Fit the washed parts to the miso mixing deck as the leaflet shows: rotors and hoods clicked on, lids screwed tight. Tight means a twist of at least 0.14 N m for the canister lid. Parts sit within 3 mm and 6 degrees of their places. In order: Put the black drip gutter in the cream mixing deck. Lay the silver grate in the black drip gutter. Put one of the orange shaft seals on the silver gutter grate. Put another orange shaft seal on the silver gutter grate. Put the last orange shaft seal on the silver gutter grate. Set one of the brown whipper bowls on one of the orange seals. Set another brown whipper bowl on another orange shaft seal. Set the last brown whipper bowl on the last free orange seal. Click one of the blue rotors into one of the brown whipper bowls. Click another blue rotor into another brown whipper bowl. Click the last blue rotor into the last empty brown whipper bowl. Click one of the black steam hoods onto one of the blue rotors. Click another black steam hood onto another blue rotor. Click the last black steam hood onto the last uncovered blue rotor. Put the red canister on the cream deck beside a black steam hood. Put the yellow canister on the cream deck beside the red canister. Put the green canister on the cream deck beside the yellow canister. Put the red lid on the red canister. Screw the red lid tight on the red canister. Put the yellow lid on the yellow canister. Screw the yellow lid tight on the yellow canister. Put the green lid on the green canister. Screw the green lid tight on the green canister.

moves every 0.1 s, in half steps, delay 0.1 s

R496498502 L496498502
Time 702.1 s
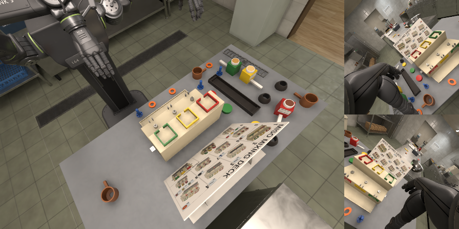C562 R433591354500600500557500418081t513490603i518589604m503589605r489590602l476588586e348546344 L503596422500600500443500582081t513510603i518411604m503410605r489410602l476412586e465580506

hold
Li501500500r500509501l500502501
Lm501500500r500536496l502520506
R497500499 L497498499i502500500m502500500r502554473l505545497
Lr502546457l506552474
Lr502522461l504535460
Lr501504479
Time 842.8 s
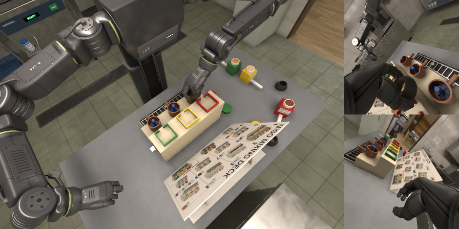C562 R437636261500600500595500532022t513522604i520557605m506556605r491534555l482533550e376581312 L503633351506599491586500551051t512493605i520429605m506430605r491465547l482465543e580575414

L384530482
L426542490
L462556496
L484560499
L495554503
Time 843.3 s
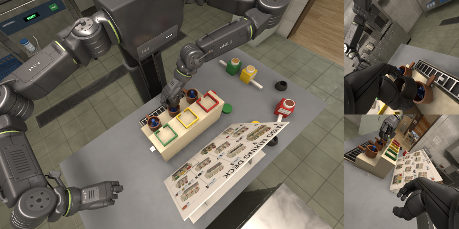C562 R437636261500600500595500532022t513522604i520557605m506556605r491534555l482533550e376581312 L485641347505599489588501548051t512493605i520429605m506430605r491465547l482465543e569581394

L497538504
L499520503
hold
hold
hold
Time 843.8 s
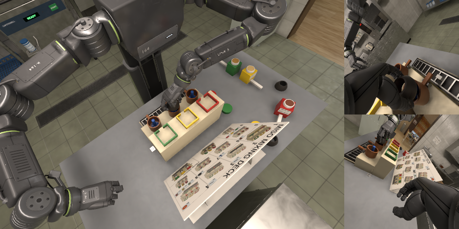C562 R437636261500600500595500532022t513522604i520557605m506556605r491534555l482533550e376581312 L484647347505599488588501548051t512493605i520429605m506430605r491465547l482465543e568587393

hold
L502504504
L504508503
L503510501
L503510501
L500508504
L497506508
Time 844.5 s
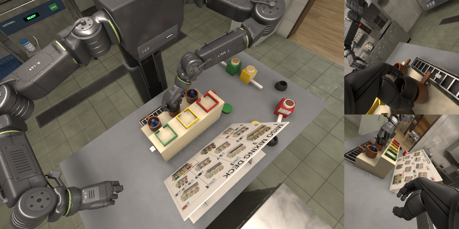C562 R437636261500600500595500532022t513522604i520557605m506556605r491534555l482533550e376581312 L484649347505599488588501548051t512493605i520429605m506430605r491465547l482465543e569588394

L499506507507500505500
L500504504515500508500
L502506499516500510500
L503508496513500509500
L503508496510500506500
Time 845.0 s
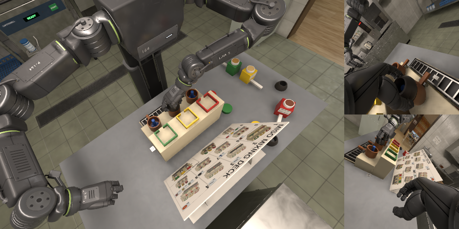C562 R437636261500600500595500532022t513522604i520557605m506556605r491534555l482533550e376581312 L484651347502600494588501548051t512493605i520429605m506430605r491465547l482465543e568588393

L502506499
hold
hold
hold
Lt502485499i499507500m500508499r500499499e498494496
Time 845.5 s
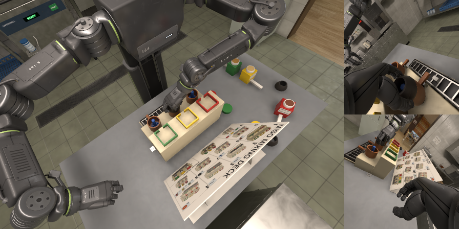C562 R437636261500600500595500532022t513522604i520557605m506556605r491534555l482533550e376581312 L485651347499600499588502548051t513493605i520429605m506430605r491465547l482465543e568588393

L501500502t501494500i499503500m500503500r500499500
Lt500501500i500499500m500499500r500501500
Li500499500m500499500r500501500
Lt499502500i500498500m500498500
L500500504t500502500i500498500m500498500
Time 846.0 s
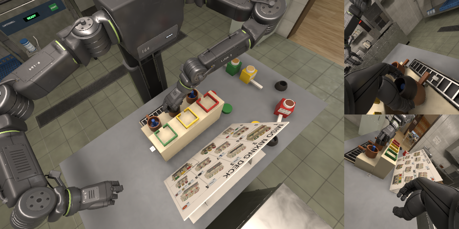C562 R437636261500600500595500532022t513522604i520557605m506556605r491534555l482533550e376581312 L485651347499600499588502548054t513495605i520428606m506429606r491465547l482465543e568587393

Lt500505500i500495500m500494500r500500501l500500501
Li500495500m500494500r500502502l500502502
Lr500501505l500501502
Lr500500503l501502504
L499488503t500505500i500495500m500494500r500500503
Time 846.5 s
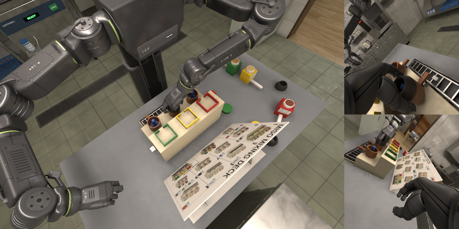C562 R437636261500600500595500532022t513522604i520557605m506556605r491534555l482533550e376581312 L485652347499600499588502548065t513500605i520422606m506422606r492467550l481466545e568587393

L499470503t500505500i500494500r500499503l500500502
L502450504l500500501
L505434506500498500500t500502500r500500503l500500501
L523426515500494500500r500500502l501501502
L549428527500488500500l500500501
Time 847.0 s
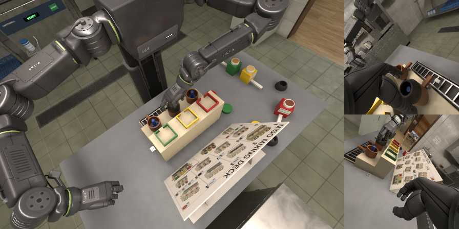C562 R437636261500600500595500532022t513522604i520557605m506556605r491534555l482533550e376581312 L485643347499600498587502549077t513505605i520416606m506417606r492466555l482467548e569583393

L583430541500480500500l500500502
L614428553500470500500l500500501e561448631
L638426556502464499500
L651430552502458499500
L662442542502454499500
